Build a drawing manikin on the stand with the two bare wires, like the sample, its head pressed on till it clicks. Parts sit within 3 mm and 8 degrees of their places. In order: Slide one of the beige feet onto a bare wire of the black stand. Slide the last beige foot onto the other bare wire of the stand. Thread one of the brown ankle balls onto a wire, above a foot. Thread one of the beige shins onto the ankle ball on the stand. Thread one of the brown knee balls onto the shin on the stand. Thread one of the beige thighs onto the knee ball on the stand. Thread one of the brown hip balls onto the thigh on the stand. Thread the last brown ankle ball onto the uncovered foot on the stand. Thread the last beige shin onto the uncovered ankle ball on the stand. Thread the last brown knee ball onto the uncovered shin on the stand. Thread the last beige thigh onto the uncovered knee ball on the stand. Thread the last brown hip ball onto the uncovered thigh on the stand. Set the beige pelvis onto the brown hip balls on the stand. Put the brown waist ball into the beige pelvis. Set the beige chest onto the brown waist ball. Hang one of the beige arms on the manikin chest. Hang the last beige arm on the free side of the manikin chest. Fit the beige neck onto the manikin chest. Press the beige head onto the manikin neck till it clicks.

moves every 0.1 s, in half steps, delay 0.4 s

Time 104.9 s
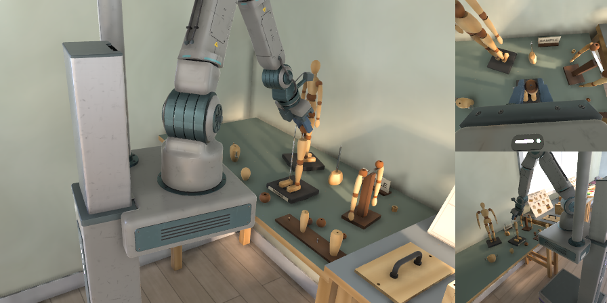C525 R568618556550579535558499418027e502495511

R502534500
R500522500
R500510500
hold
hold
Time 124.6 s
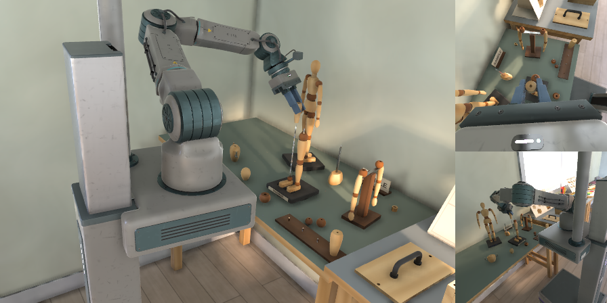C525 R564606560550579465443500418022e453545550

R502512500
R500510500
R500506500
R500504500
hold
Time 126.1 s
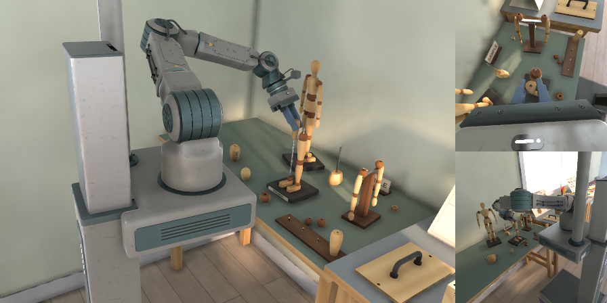C525 R564622560550579464443500418022e454552553

R500580500e510546510
R500566500e511540508
R500546500
R498530500
R500512500
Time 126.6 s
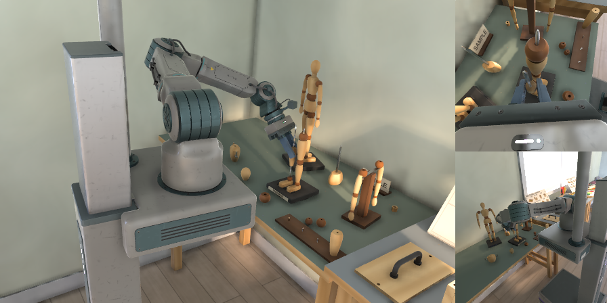C525 R564646560550579464443500418022e456566557

R500504500
hold
hold
R500500500500498500510
R500500500500498500507
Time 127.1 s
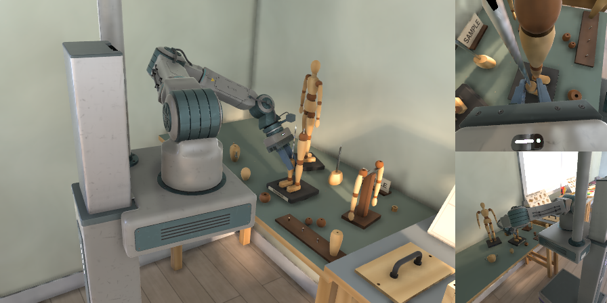C525 R564655560550579464443500418022e458572558

hold
hold
hold
hold
R486480509
R468460516500500500516
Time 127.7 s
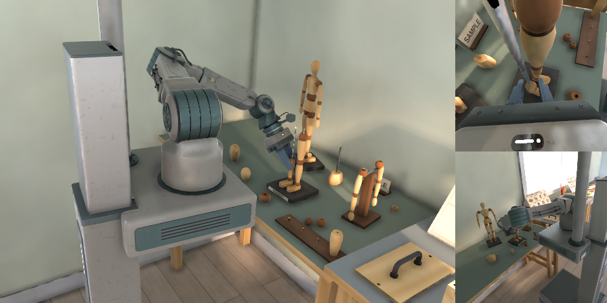C525 R564655560551579465443500418029e458572558

R451452500500498500500
R444460475500494500500
R451484439500490500500e441460468
R460510413500488500500e458466473
R478518398500488500500e482456480
R493516394500488500500e512438490
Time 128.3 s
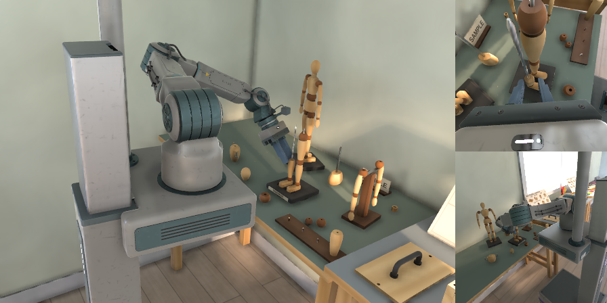C525 R558649562551579465444500417029e452568555

R513518396500488502500e560422506
R530522402500488502500e619404516
R539528418500490500500
R541530437500492500500
R543532447500492500500e684450496
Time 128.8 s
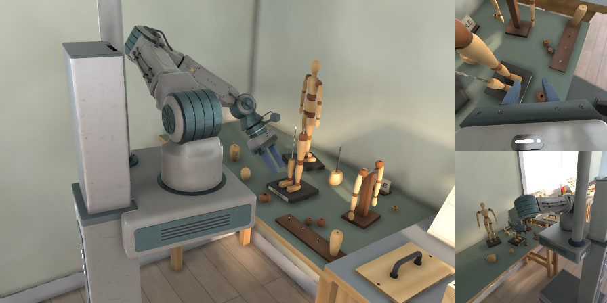C525 R549649540555579471453500412045e444555549

R551540447500490500500
R556550446500488500500
R548552454502492500500
R535546470502496500500
R517528485500498500500
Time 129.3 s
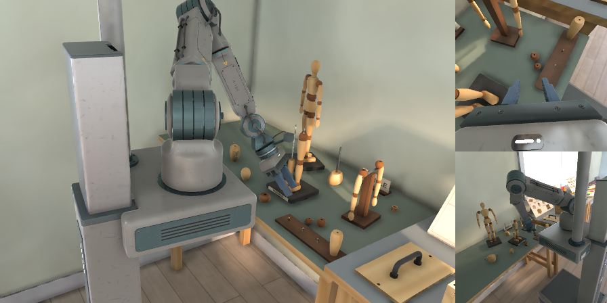C525 R558657520556579476461499408045e485534551

R507510495
hold
hold
hold
hold
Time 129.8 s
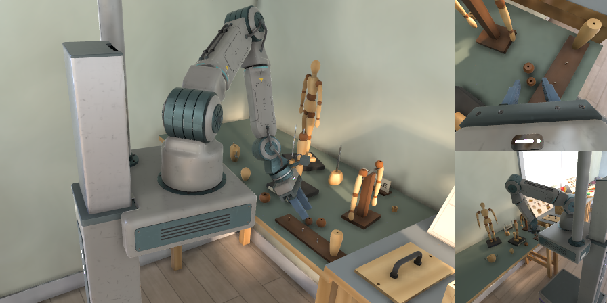C525 R568668510558579480467500405045e515540549

hold
R509514498
R515526495500500498500
R517532495
R513526496
R509516498
R505510497500498500495
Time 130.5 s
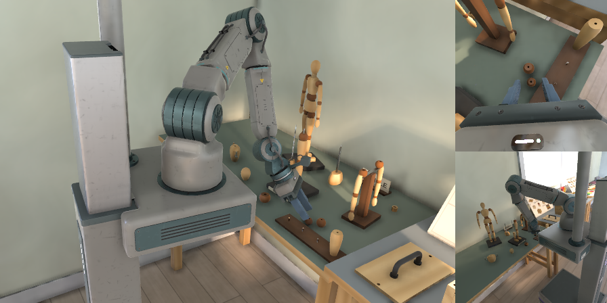C525 R569669510558579480468500405045e516541549

hold
R504510501502500500495
hold
R502510500502500500495
hold
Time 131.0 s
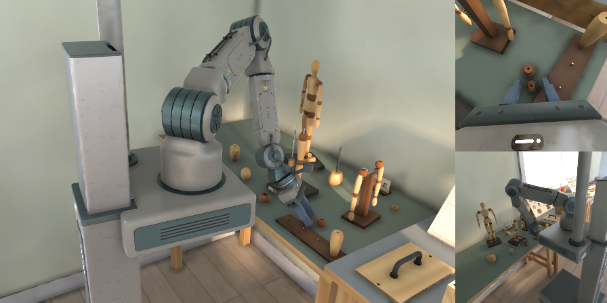C525 R571673509559578479468499405040e519546550

R502510500502498502495
hold
R502510500504500501495
hold
R502510502502500500495
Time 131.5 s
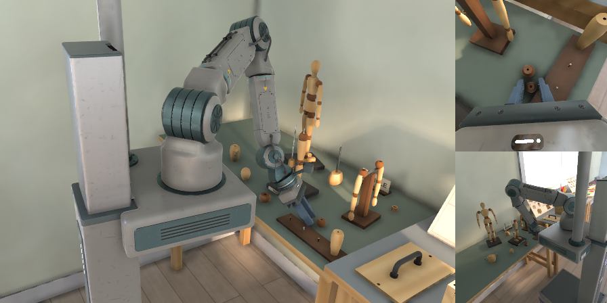C525 R572673509559578479467499405030e519547550

hold
hold
hold
R501482504
R500452508
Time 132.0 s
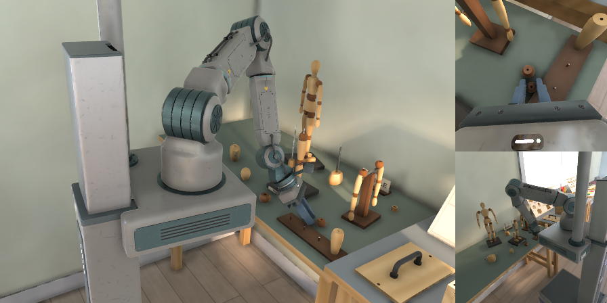C525 R572673509559578479468500405021e519547550

R497418514502504500500
R495398525500508500500
R493392533498510500500
R493392535498512500500
R493394535500512500500
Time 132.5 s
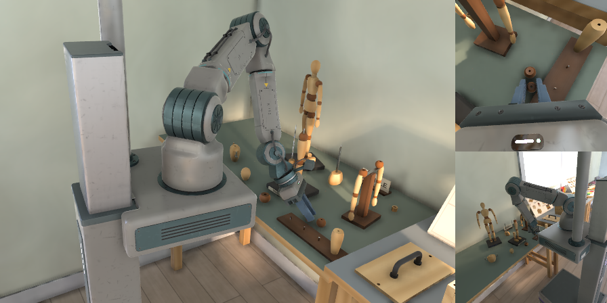C525 R572669510559579480468500405021e518541548

R492394541500510500500
R493396547500510500500e346538506
R491398555498510500500e376542500
R489406563498512500500e404544499
R487416573498512498500e426546502
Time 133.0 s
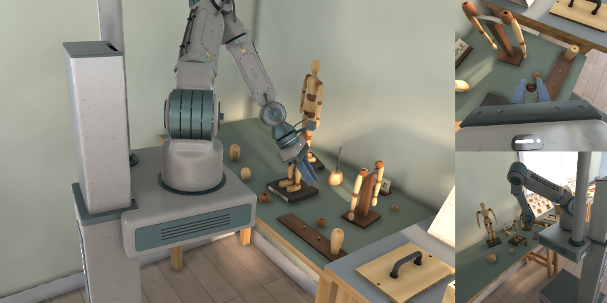C525 R571642517556579475460500408021e486525546

R487436587498512498500e449550508
R486454599498510500500e471552515
R485472605498510500500
R484484603498510500500
R489506577
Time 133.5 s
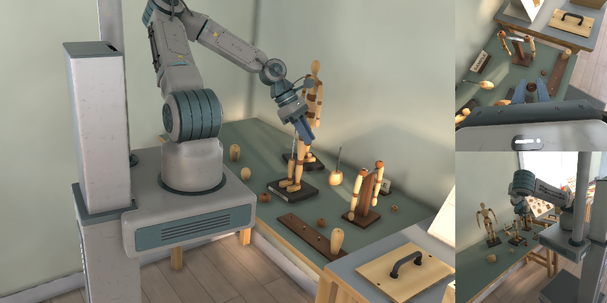C525 R568616533553579470451500413021e456534546

R495524546500504500500
R498524520
hold
hold
hold
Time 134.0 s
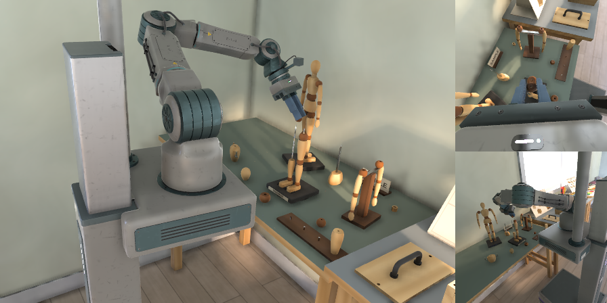C525 R564611559551578464444498417021e453548551

hold
hold
hold
R500502498
R500504498
